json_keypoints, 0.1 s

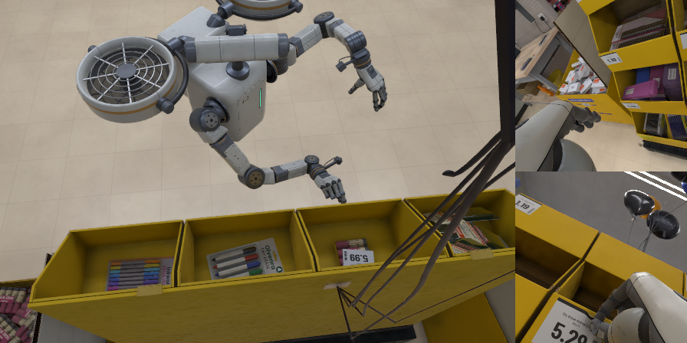R 554 -20 102, 87 -42 -25, 20 -17 97, 0, tips 18 46 123, 16 57 124, 7 45 63, -10 43 56, -22 42 51. L 386 307 249, 0 0 -100, -100 1 0, 96, tips 15 12 123, 21 -106 124, 4 -106 125, -13 -107 122, -28 -104 102. Camera 708 -672 1323, -33 39 -86, 75 66 1
{"right": {"points": [449.0, 30.7, 132.6, 551.6, -18.0, 92.6, 555.6, -21.3, 111.9], "thumb": [17.7, 46.5, 122.8], "index": [16.1, 57.1, 124.1], "middle": [6.8, 44.8, 62.6], "ring": [-10.1, 43.4, 55.7], "little": [-22.0, 42.1, 50.9]}, "left": {"points": [387.0, 306.8, 369.3, 328.5, 307.2, 249.5, 444.5, 306.4, 249.0], "thumb": [15.0, 12.0, 123.1], "index": [21.1, -105.7, 124.2], "middle": [4.0, -106.2, 125.3], "ring": [-12.5, -106.9, 121.5], "little": [-28.1, -104.4, 102.2]}}

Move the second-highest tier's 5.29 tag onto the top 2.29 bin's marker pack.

{"right": {"points": [433.7, 41.5, 165.4, 533.4, -1.3, 113.1, 538.9, -6.3, 131.7], "thumb": [18.4, 69.3, 111.8], "index": [20.1, 37.0, 115.0], "middle": [6.7, 44.7, 63.1], "ring": [-10.4, 42.8, 55.9], "little": [-21.6, 42.2, 51.1]}, "left": {"points": [384.5, 307.5, 370.1, 326.3, 307.8, 250.2, 442.3, 307.0, 250.0]}}
